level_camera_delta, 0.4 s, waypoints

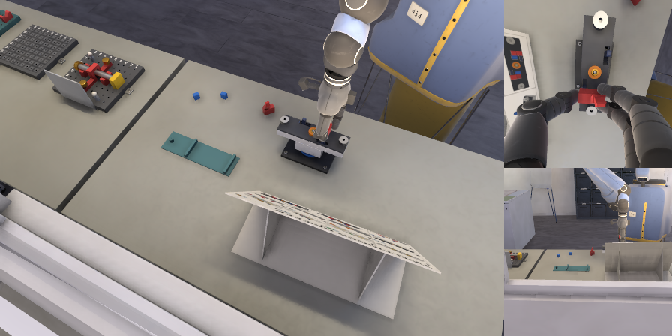R 154 747 573, 0 100 0, 45 0 89, 27, tips 0 -25 176, 15 25 178, -15 25 178. Base. Camera 1746, -5 85 52, 100 6 0

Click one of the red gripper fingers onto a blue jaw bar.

R499513498502500500485t500521492i500482494m500482494 B500500500
